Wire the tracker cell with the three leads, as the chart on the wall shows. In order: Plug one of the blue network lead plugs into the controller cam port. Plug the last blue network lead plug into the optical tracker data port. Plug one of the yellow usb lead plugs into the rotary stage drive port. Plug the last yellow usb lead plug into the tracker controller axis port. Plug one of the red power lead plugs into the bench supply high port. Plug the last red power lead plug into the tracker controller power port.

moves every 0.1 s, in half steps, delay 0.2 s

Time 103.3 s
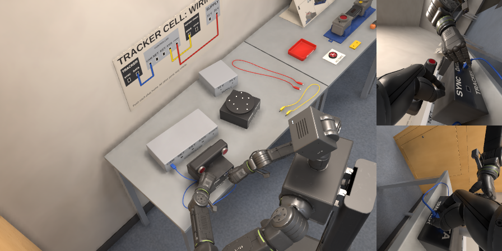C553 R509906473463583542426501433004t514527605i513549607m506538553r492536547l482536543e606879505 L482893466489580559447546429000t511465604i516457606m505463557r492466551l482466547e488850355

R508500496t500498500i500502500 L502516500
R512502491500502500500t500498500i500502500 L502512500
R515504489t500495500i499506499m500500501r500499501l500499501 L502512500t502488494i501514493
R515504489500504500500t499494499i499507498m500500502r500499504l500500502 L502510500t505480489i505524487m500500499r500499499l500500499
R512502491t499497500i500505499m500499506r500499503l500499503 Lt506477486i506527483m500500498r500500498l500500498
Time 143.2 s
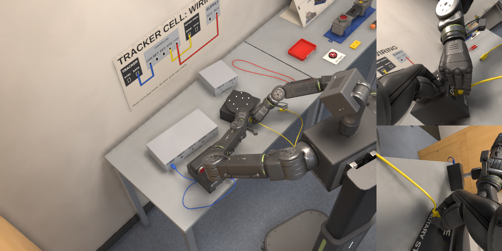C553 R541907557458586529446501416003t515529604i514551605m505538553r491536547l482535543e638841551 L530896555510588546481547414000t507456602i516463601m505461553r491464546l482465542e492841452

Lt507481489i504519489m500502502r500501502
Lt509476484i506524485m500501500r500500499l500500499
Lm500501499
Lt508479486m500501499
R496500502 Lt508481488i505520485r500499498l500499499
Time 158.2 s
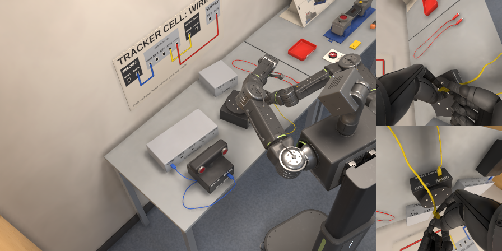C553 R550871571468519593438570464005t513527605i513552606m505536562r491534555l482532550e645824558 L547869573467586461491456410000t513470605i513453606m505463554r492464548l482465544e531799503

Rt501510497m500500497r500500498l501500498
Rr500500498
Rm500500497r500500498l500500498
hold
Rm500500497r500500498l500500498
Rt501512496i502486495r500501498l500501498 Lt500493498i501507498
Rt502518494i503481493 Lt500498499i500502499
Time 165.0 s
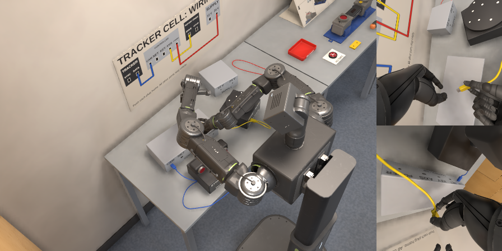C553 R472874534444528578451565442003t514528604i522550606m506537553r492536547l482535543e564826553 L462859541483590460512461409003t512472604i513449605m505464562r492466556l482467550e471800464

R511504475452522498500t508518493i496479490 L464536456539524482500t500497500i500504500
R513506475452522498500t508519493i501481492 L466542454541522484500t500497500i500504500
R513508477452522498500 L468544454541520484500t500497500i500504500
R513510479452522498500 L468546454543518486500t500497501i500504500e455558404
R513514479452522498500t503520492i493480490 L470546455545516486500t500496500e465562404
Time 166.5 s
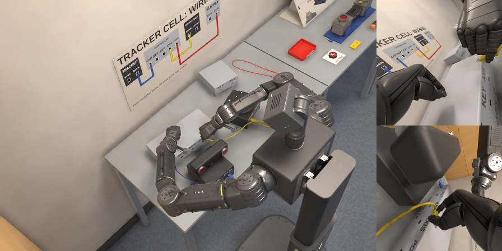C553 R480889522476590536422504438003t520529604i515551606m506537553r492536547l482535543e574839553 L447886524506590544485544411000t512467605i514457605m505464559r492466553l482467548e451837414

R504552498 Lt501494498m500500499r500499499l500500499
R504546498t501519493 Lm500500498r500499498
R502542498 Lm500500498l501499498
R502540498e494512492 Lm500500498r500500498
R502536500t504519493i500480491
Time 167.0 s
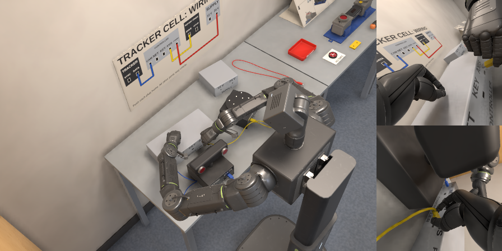C553 R480901521477592531420500440004t514528604i516551606m506537553r492536547l482535543e576845550 L447892523507588547487547413000t512466605i514457605m505464559r492466553l482467548e455845413

hold
R504512500 Lt501495498
hold
Li501504498
hold
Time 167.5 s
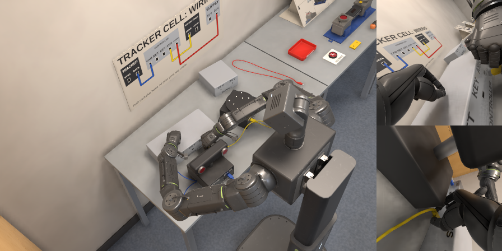C553 R480906521477592531420500440004t515528604i519550606m506537553r492536547l482535543e575847549 L447892523507588547487547413000t512465604i514457605m505464558r492466551l482466547e455845413

Li501504499
Lt501496499
Rt505519493i498479491
L504498502t500496498
Lt500496498
Ri501482492 L504498502
R502498500t499520493i502483493
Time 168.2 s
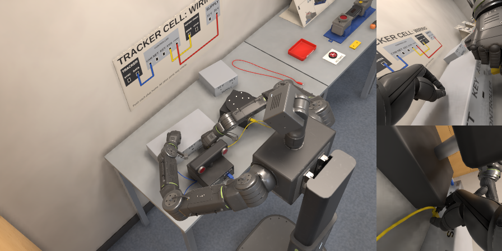C553 R480906521477592532420500440004t517527604i515550606m506537553r492536547l482535543e575847549 L447892523507588547487547413000t512465604i515457606m505464558r492466551l482466547e455845413

hold
hold
Rt496519493
hold
hold
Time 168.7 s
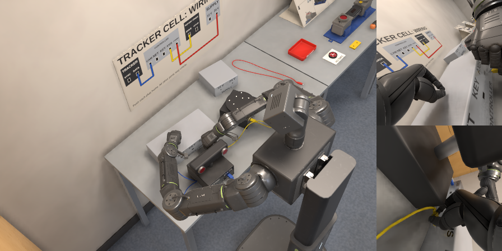C553 R480906521477592532420500440003t520528604i513549605m506537553r492536547l482535543e576847549 L447892524507588547487547413000t512466604i515457606m505464558r492466551l482466547e455845413

hold
hold
Rt497519493i504481492 Lt501496499i501503499
hold
hold
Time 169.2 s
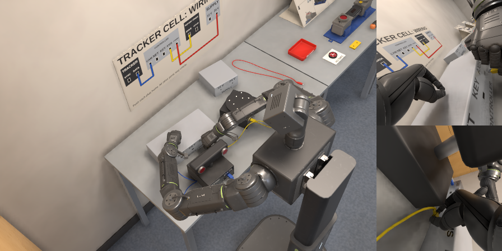C553 R480906521477592532420500440003t518528605i513550606m506537553r492536547l482535543e576847549 L447892524507588547487547413000t512466604i515457606m505464558r492466551l482466547e455845413

Rt497519493
hold
R502498500500496498500
R502498500498494498500
R502496500498490498500
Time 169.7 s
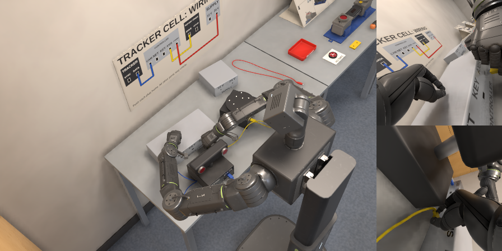C553 R480906521477592532420500440004t514527605i513550606m506537553r492536547l482535543e575847549 L447892524507588547487547413000t512466604i516457606m505464558r492466551l482466547e455845413

R500496500498490498500
R500494500498490498500
R500496500498490498500
R500496500498488496500
R500496500498488496500
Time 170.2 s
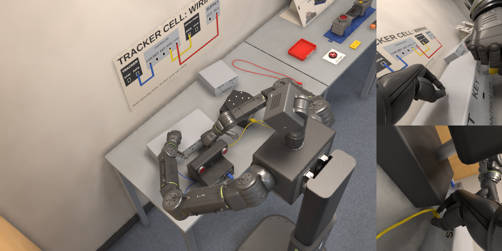C553 R480906521476593529424501435004t513527605i513550606m506537553r492536547l482535543e574845550 L447892524507588547487547413000t512466604i516457606m505464558r492466551l482466547e455845413

R500494500498488498500
R500494500498488498500
R502496500498488498500 Lt500497498
R502496498498490496500
hold
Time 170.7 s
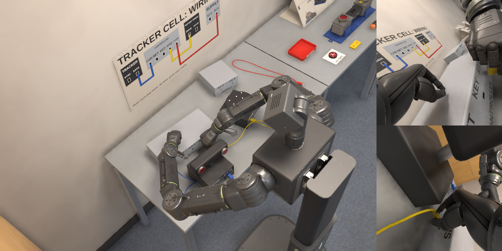C553 R480905522476593526429501430004t513527605i513550606m506537553r492536547l482535543e573842551 L447892524507588547487547413000t512466604i516457606m505464558r492466551l482466547e455845413

hold
R502498500500498500500
Lt500496499
hold
hold
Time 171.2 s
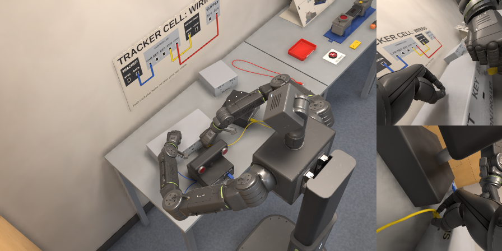C553 R480905522476594524432501426004t513527605i513550606m506537553r492536547l482535543e572841551 L447892524507588547487547413000t512466603i516457606m505464558r492466551l482466547e455845413

R504500498500504500500
R506500498500506500500
R506500498500510500500
R506500500500510500500
R506500500502512500500
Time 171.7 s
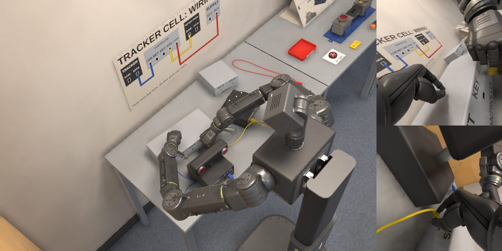C553 R480905522477594524430501428004t513527605i513550606m506537553r492536547l482535543e572841551 L447892524507588547487547413000t512466603i516457606m505464558r492466551l482466547e455845413

R506500500502510500500
R506500500500508500500t502519492
hold
R504498498500502500500
R502498498
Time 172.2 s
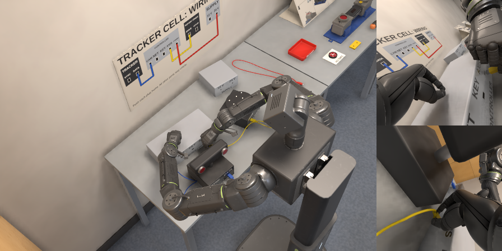C553 R481905522478594526426502433004t513527604i513550606m506537553r492536547l482535543e573842551 L447892524507588547487547413000t512466603i516457606m505464558r492466551l482466547e455845413

Li500504498
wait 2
R502498500500502500500 Li500503499
R500500500
R498500502498502500500
R496498504
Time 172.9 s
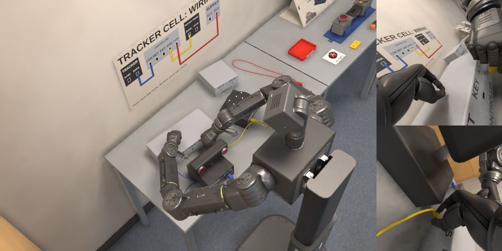C553 R481905522479594526425502433004t513527604i513550606m506537553r492536547l482535543e573843551 L447892524507588547487547413000t512466603i515457605m505464558r492466551l482466547e455845413

R496498504
R496498504
R498498504
R498498504
R498498504
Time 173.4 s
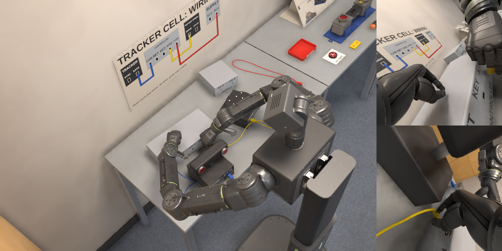C553 R480905523479594526425501434004t513527604i513550606m506537553r492536547l482535543e573842551 L447892524507588547487547413000t512466603i515457605m505464558r492466551l482466547e455845413

R498500506
R502500500
R504500498
hold
hold
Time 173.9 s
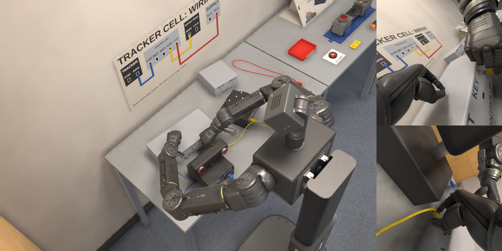C553 R479905523479594526425501434004t514527604i513550606m506537553r492536547l482535543e573842551 L447892524507588547487547413000t512466603i515457605m505464558r492466551l482466547e455846413

hold
hold
R502500500
R502504500502502500500
R502506500
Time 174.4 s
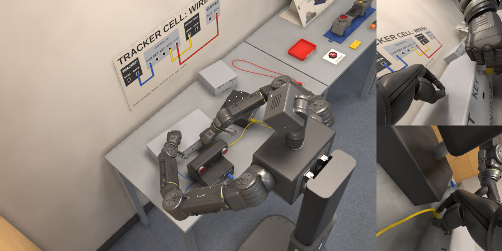C553 R480905523479594526425501434004t513527604i513550606m506537553r492536547l482535543e573842551 L447892524507588547487547413000t512466603i515457605m505464558r492466551l482466547e455845413

R500506500
R500504502
R498502504
R498502506
R496500508
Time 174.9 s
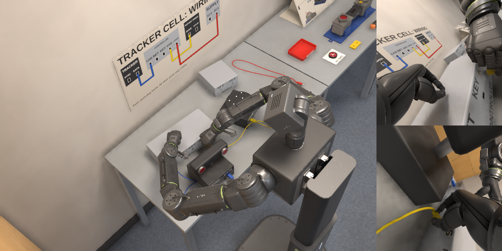C553 R479906523479594527425502434004t514527604i513550606m506537553r492536547l482535543e572843550 L447892524507588547487547413000t512466603i515457605m505464558r492466551l482466547e455846413

hold
R498500506500500502500
hold
hold
hold
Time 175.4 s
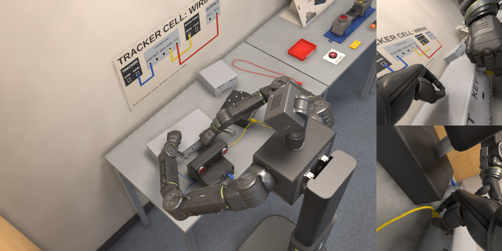C553 R479907523479594526425502434004t515527604i514550606m506537553r492536547l482535543e572843550 L447892523507588547487547413000t512466603i515457605m505464558r492466551l482466547e455846413

L502508500
Rt501527488i505473486 L502516500
Rt502531484i506470482 L502520500
Rt502532484i506469482 L502518500
L502516502
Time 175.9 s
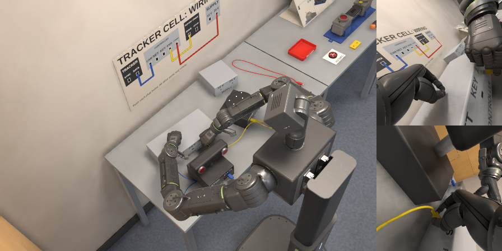C553 R479907523479594526425501434003t515528604i514550605m506537553r492536547l482535543e572843550 L447894524507588547487547413000t512466603i515457605m505464558r492466551l482466547e455847414

L502514502
Lt501492497i501509496
Lt503482492i504521489m500500499
Lt504474484i506531479m500500498r500499498l500500498
Lt504478487i506528483m500500497r500500498
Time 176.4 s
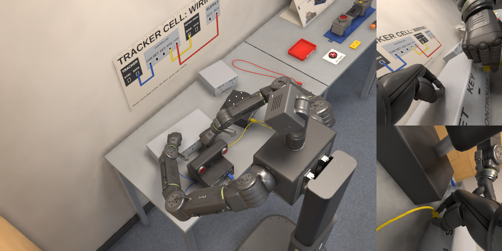C553 R479907523479594526425501434003t515528604i514549605m506537553r492536547l482535543e572843550 L447896523507588547487547413000t511461602i515456605m505464558r492466551l482466547e456849414

Lt505487493i505518491r500500498
L502506498t507485491i505516489m500500498r499500498l500500498
Lt508482489i505517488m500500498
R496498506 L502510498m500500498r500499498
R494500508 L502512498t508482490m500500498r500499499l500499499
R493500510 L502514498i504515489m500500498r500499499
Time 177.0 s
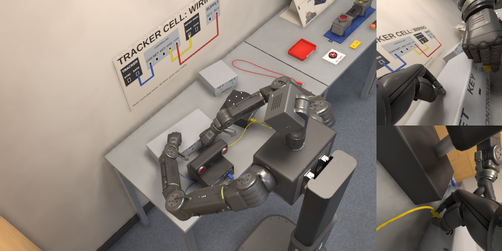C553 R479907523479594526425501434003t515528604i514550605m506537553r492536547l482535543e572843550 L447896524507588547487548413000t508453597i516469600m505462555r491465548l482466543e456849414

R493500512 Lt508485492r500499499
R491500514 L502514498498502500500t506491497i503510494m500500498r500499498l500499499
R491500514 Lt504499502i501502499m500500498l500499498
R491500516 Lt503507505i500494502m500500498r500499498
R491502516t499532483i506469482 Lt504509506i500492503r500499500l500501500
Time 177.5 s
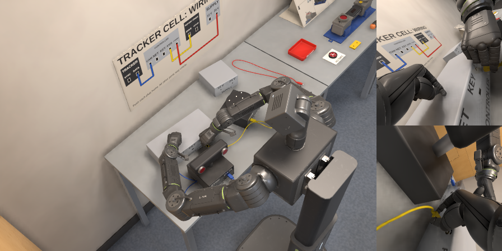C553 R478907524479594526425501434003t516528604i514550605m506537553r492536547l482535543e571843550 L447895524507588547487547413000t508451598i516470600m505460554r492464546l482464542e457849415

Lt504507504i500493502m500502500r500500502l501501502
Lm500503502r500501504l501501503
R497500512 Li501495502m500503503r500502504l501501503
Lt505492497i502505498l500501503
Lt507481489i504516491l500501501
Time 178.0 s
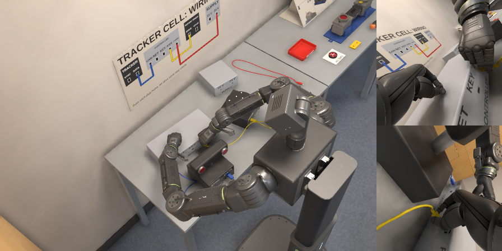C553 R477907525479594526425501434003t517528604i514550605m506537553r492536547l482535543e571843550 L447896523507588547486547413000t507457602i516466600m505461554r492464547l482465543e457849414

Rt497531484 Lt508476484i505520487m501500500r500499499
R497502510 Lm500500499l500499499
R500502506 Lt508480487r500499498l500499498
R502502502 Lt508483489
R506500498 Li504517488m500501500
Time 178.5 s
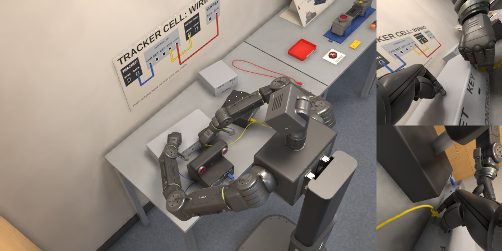C553 R478907525479594526425501434003t516528604i514550605m506537553r492536547l482535543e571843550 L447895524507588547486547413000t508451598i516470599m505461553r492464549l482466544e457849415

R506500496 Lr499500499
R506500496 Lt507487492i503513491m500501499r499499498l500499499
Ri507467480 Lt506495498i502505497m500500498l500499498
Lt504509504i500491504r500499498
Lt504511504i500489505
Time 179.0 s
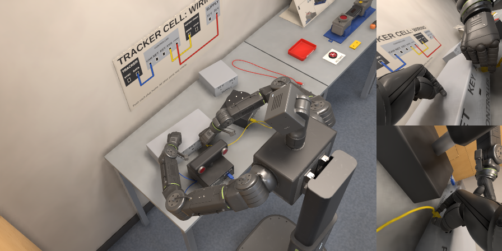C553 R478907524478594527425501434003t513529604i513550606m506537553r492536547l482535543e572843550 L447895524507588547487547413000t508451598i517472599m505461553r491464547l481465543e456849415

Lt503509504m501502501r500501502l501501502
Lm500502503r500501503l501501503
Rt501524489i505474487 Lt503504502m500502504r500501504l501501503
Rt500509497i502491497 Lm500501504r500501503l500501503
Rt500499500i500501500
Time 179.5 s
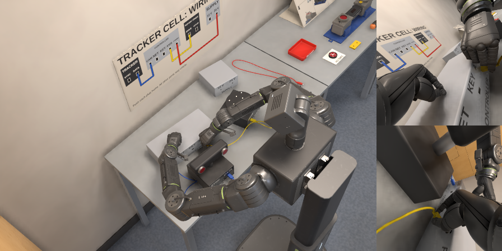C553 R478907524478594527424501435003t512528604i513550605m506537553r492536547l482535543e572843550 L447896523507588547487547413000t508459601i516468600m505463553r491464548l482465543e456849414

Rt500499500i500501500 Li501492504
Rt500499500i499501500 Lt502503502m500500501
Rt500498500i499502500
Rt500495500i499505500m500500501r500499501l500500501 Lt502503501l501500500
Rt501493500i500507499m500498503r500498503l501498502 Li501493503
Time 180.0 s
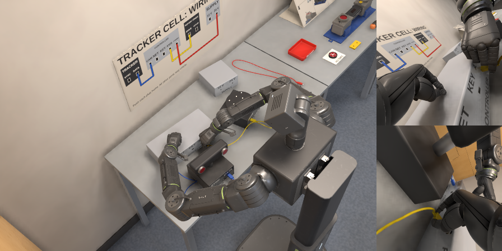C553 R479907524479594527425501434007t512525604i513553606m506537553r492536547l482535543e572843550 L447896523507588547487547413000t508459601i517468601m505463557r491465550l482466546e456849414

Rt501496500i500505499m500499506r500498505l500499504 Li502493503
Rm500500504l500499503
Rm500500505 L504512502
Rm499500504r500500502l500500501 L506498502
R502496500l501500501 L506480502
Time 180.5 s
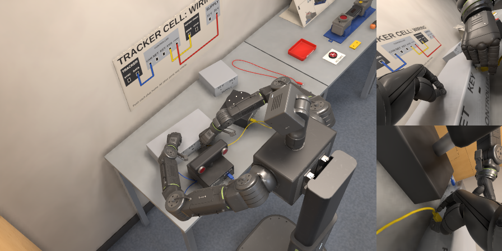C553 R479907524479594527425501434015t513520604i513559605m506536558r492534552l482533547e572843550 L447896523507588547487547413000t508459601i517467601m505463557r491465550l482466546e456849414

R506482496m500500502r500500502 L506452502
R511460489i500499500m500501501r500500502l500500501 L506422498
R519432479l500500501 L513402489t501502501e465424482
R523408473r500500502l500500501 L521398481
R525390473498498500500r500500501l500500501 L523412479
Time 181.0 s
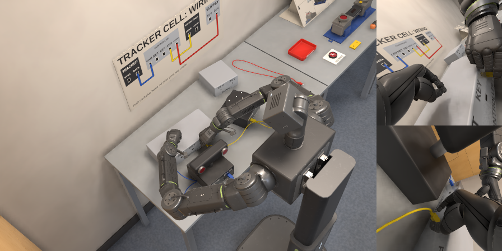C553 R479902523479594527424501435015t513520604i513559605m505537562r492534555l482533548e573841551 L448886524507588546486547413000t508460601i518463603m505463557r491465550l482466546e453841412

R523378479496496500500l500500501 L523434481i500498501
R523372479494494500500l500500501e509438524 L517460487
R521376479e507436522
R519394481500500498500
R515416485504504498500 Lt502501501
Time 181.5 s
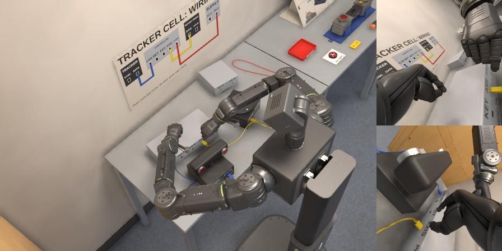C553 R484879518477594524426499433015t513520604i513559605m505537562r492534555l482533549e576831556 L451874520507588546486547413000t508460602i518462604m505463557r491465550l482466546e449830408

R509446490 Li500499500
hold
hold
hold
hold
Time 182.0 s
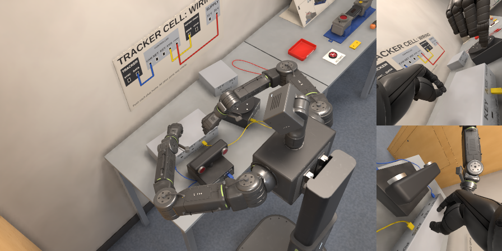C553 R485868516479594526425501434015t513520604i513559605m505537562r492534555l482533550e576826557 L451874520507588546486547413000t508460602i518462603m505463557r491465550l482466546e449830408

hold
Rt500497501i500504501
Rt499488502i499514502
Rt500477501i500521501
Rt500474498i500525498
Rt501481497
hold
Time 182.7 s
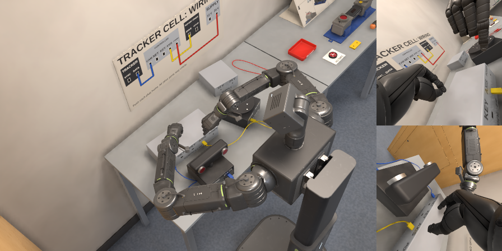C553 R485868517479594526425501434040t512504606i512576607m505537562r492534555l482533550e576825557 L451874520507588546486547413000t508460602i518462603m505463557r491465550l482466546e449830408

hold
hold
Rt500499500
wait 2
R512500509502508498500t500503501i500493502
R523500523504516496500t500508501i500488495
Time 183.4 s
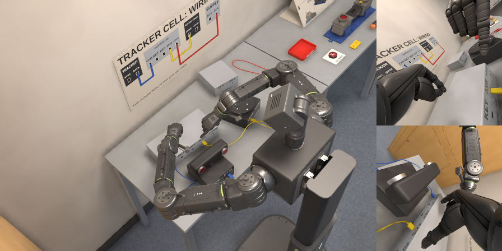C553 R485868517479594526425501434061t513489603i512588604m505537562r492534555l482533550e576826557 L451874520507588546486547413000t508460602i518462603m505463557r491465550l482466546e449830408

R540502542508528492500t500511498i500485491
R553502557509538490500t499512492i500488486
R561502567509544488500t500511487i501491490
R566502573509548488500t500510488i501490495
R566504577507550488500t501511493i501490499
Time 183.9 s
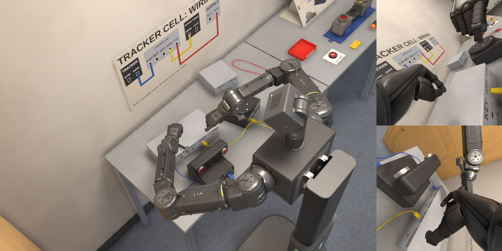C553 R493868525489594533414508450036t513505598i513569593m505537562r492534555l482533550e582825559 L451874520507588546486547413000t508460602i518462603m505463557r491465550l482466546e449830408

R568504579507550488500t500510497i501489500
R570504581507552488500t501511499i501495500
R570502581507552488500i500499500e548482506
R570502581507552490500t500502499i501496498r500500499e548472506
R570502581507550490500t500495500i500498500r499500500e546458506
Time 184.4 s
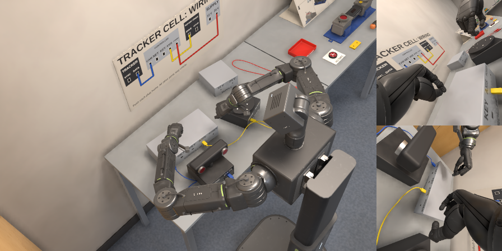C553 R507869541509592538403517482015t514520591i514558591m505537562r492534555l482533550e593823560 L451874520507588546486547413000t508460602i518462603m505463557r491465550l482466546e449830408

R572504580506550492500t500499500r499500500e546452504
R572504582506552492500t501503500r500500501e542452502
R574504582506552494500e544454500
R574504582506552494500t500503500i500498500e540460498
R574504580506552496500t500507498i501492497m500500499r500500498l501500499e538464496 Le500500504
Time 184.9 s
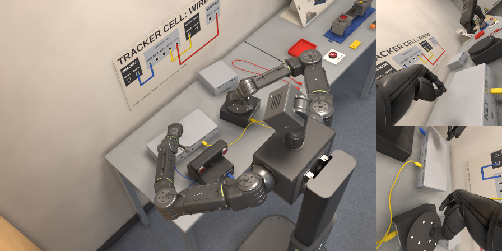C553 R521870557527590534404523517013t514521590i514556591m505537562r492534556l482533550e603814561 L451874520507588546486547413000t508460602i518462603m505463557r491465550l482466546e449831408

R574506580506552496500t500501500i500501500m500500501r500500499l501500500e536468494
R574506578506552496500i500502500m500500501e534472494
R574508578506552496500t500498501r500500501e534482494
R574508576506552498500e526484493
R576510574508552498500e526492495
